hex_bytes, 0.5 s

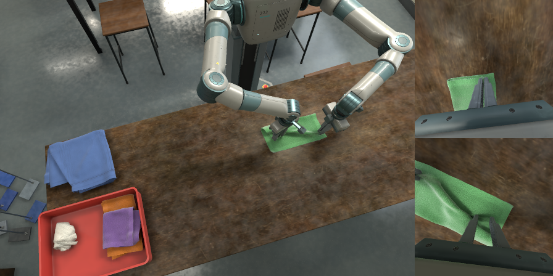R 302 1218 542, 1 100 0, -84 0 -54, 33. L 518 1219 564, -10 99 -3, 32 1 -95, 4. Base. Camera 1238, -4 91 40, 100 4 0

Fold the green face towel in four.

8008497F47F5805807E06800800800800800800FC0800800800
